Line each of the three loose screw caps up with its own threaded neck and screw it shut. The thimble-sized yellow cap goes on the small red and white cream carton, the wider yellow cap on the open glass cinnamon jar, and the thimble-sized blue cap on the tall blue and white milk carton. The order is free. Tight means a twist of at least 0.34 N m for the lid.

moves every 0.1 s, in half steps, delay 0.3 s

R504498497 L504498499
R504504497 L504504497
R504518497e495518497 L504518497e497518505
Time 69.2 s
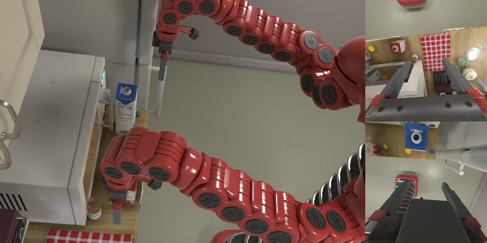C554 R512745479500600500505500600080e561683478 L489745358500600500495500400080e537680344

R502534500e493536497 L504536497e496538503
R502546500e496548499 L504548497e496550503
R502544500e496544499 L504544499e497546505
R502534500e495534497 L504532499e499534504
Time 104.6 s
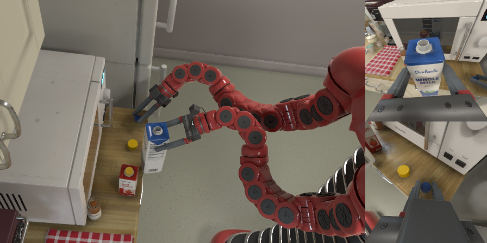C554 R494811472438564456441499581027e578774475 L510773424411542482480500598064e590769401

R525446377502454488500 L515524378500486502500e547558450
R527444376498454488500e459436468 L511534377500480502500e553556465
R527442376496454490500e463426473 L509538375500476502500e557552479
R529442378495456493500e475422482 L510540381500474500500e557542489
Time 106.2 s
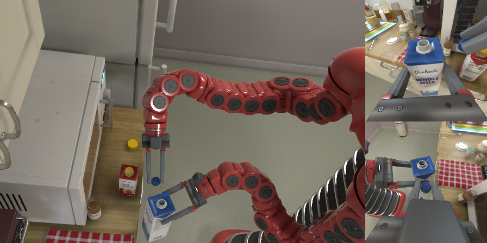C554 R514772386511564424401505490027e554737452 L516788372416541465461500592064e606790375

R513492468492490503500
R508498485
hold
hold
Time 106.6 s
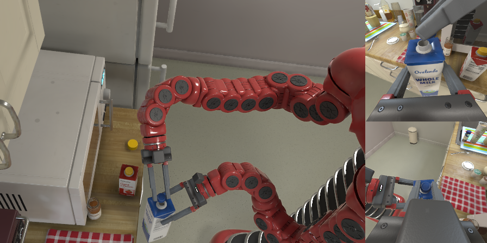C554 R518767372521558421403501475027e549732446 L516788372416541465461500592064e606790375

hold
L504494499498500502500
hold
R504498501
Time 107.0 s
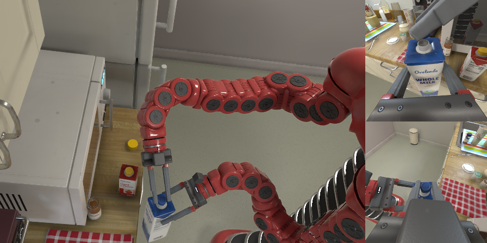C554 R518767371521557421403500474027e549732445 L516788372416541465461500592064e606790375

hold
hold
hold
R506502501 L504494499500500500500
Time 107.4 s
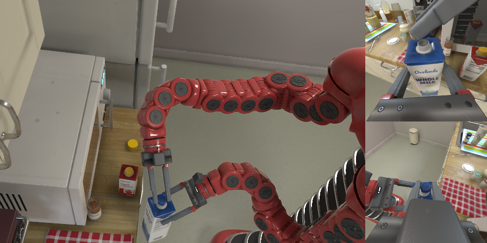C554 R518767371521558421403500474027e549732445 L516788372416541464461500592064e607790375

R506508501 L506494499500500498500
R508512501 L506494499500500498500
R508512499 L506494499500500498500
R506510499
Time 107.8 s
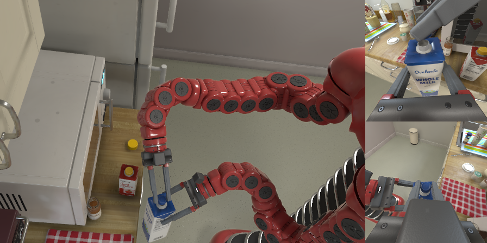C554 R518767371521558421403500474027e549733445 L516788372416542464461500592064e606790375

R502508500
R500506502 L504494499
hold
R504500497
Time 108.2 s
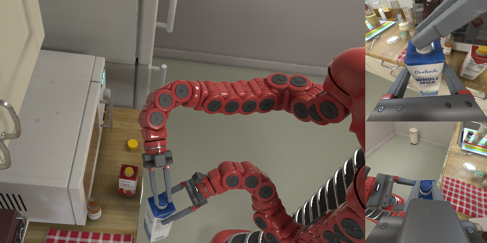C554 R519770371521557421403500474027e550734445 L516788372417543465461501592064e606790375

hold
R508500497
R508500499 L504492499498500500500
R506500501
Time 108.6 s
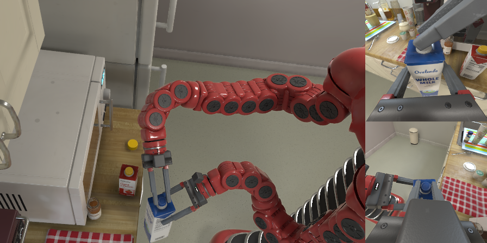C554 R518771372521557421403500474027e550735445 L516789372417543465461501592064e606790375

R503498504
R502500502
R502502500
hold
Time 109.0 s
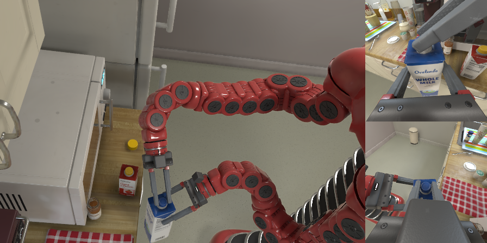C554 R519771371521557421403500474027e550735445 L517788372417543464461502592064e606789375

hold
hold
R504498499502500502514
R504496499506500501500
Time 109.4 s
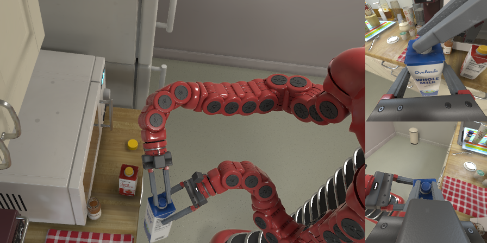C554 R519772371521557421403500474027e550736445 L516789372417544464461502592064e606789375

R502498500519500505500
R502498500532500509500
R504500499540500512500
R506500501544500511500
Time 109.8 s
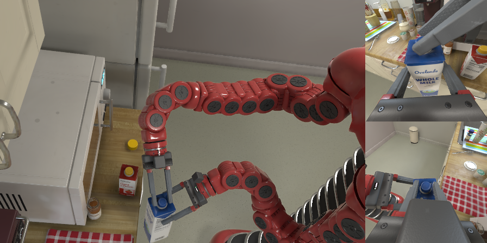C554 R519772371521559422403500474040e550735445 L516789372417544464461502592064e606789375

R506502501544500511500
R504500501544500511500e500440445 Le498498500
R502500502542500512500e500466437 Le498498502
R502500502542500512500e501482431 Le499498504
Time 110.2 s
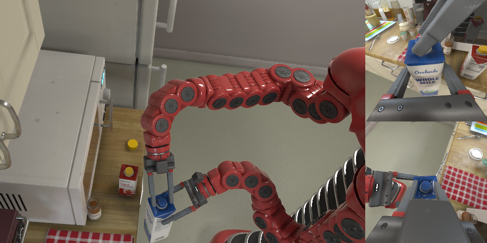C554 R519772372517577439403500474041e550723440 L517788372417544464461502592064e606789375

R502504502542500512500e503482427 Le501500504
R503504504544500511500e503472427 Le501500504
R503504504545500513500
R503500504545500513500e506464424 Le498500500
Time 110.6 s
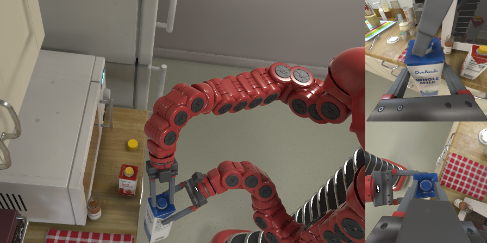C554 R519773372511592461403500474041e551715430 L516788372417544464461502592064e606789375

R503500504540500512500
R503500504534496509500e504480435
R503500504521472507500
R502498502511442504500e498504476
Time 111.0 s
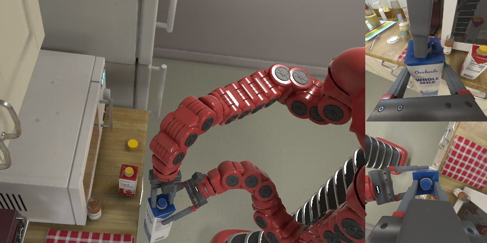C554 R518774373503599487403500474041e553709417 L516788372417544464461502592064e606789376

R502496502502414502500
R504496501500398500500
R505498503500392500500
R504498501500392500500
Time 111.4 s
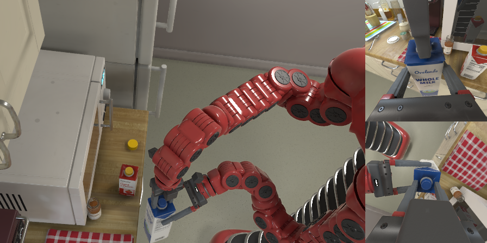C554 R518774373500600500411500454041e553706408 L516788372417544464461501592064e606789376

R504498499500400500500
R504498499500414500500
R502496500500444502500
R502496500500472502500
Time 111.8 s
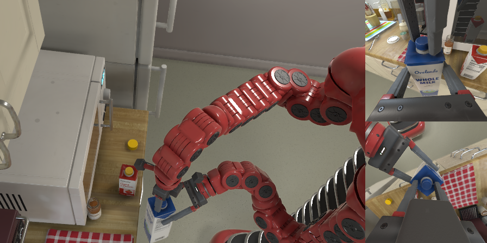C554 R518774373500600500459500409041e553706408 L516788372417544464461502592064e606789376

hold
R504498501500500500460
hold
hold
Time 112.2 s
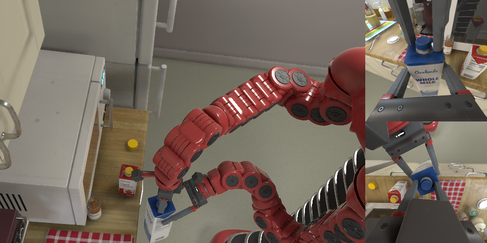C554 R518774373500600500490500400041e554706408 L516788372417544464461502592064e606789376

R502496500
hold
hold
R502498502500502500500
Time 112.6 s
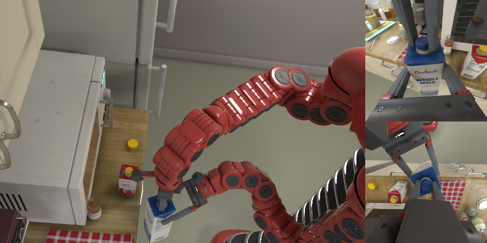C554 R518774373500600500490500401026e554706408 L516789372417544464461502592064e606789376

R502498502500518500500
R502498502500540500500
R502496502500576502500
R502498502500604502500
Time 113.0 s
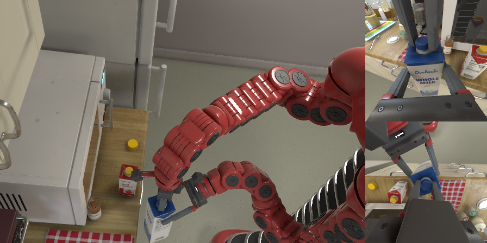C554 R518774373500600500489500401026e553706408 L516789372417544464461502592064e606789376

R504498501500622502500
R504498501500630500500
R502498502500632500500
R502498502500632500500
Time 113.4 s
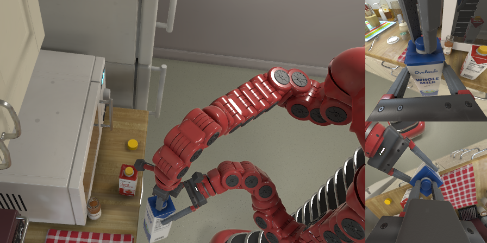C554 R518774373500600500444500417026e554707408 L516788372417543464461502592064e606789376

R502498502502632502500e497500496 Le496500503
R502498502502632502500
R502498502502632502500
R502498502502632502500e499504496 Le496498503
